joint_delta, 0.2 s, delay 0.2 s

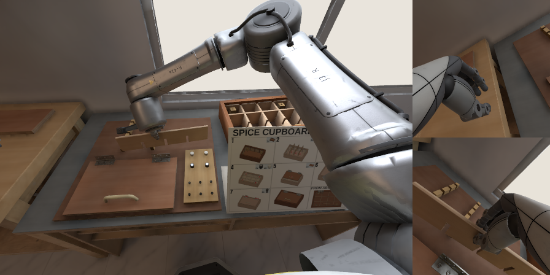R joints 103 26 -99 93 -122 66 -79, 625 73 123, 11 0 -99, 99 2 11, 2, tips 17 41 133, 26 59 135, 7 58 135, -11 46 60. L joints 11 79 3 117 65 -77 34, 567 531 222, 0 0 -100, -100 -8 0, 24, tips 15 -30 134, 26 -70 135, 6 -70 136, -11 -44 71. Torso joints 685. Base. Head -13 46. Camera 134 -15 585, 67 -16 -72, -23 -97 0

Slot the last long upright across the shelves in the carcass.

R540530524508553512458498t507550467i493472485m497475483r500499500 L499500501501500500500499t500500500r500500500 B500500500
